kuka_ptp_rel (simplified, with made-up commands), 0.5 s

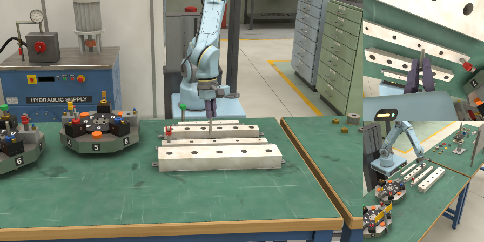R joints -21 25 -29 109 13 50 113, 548 7 131, 16 9 -98, 51 -86 0, 9. Torso joints 483. Base. Camera 1800 -152 655, -91 5 -40, 5 100 0

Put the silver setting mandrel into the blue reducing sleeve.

PTP_REL {A1 13.56, A2 -0.90, A3 -2.39, A4 -7.35, A5 -4.69, A6 11.76, A7 -14.01}
GRIP(0.0)
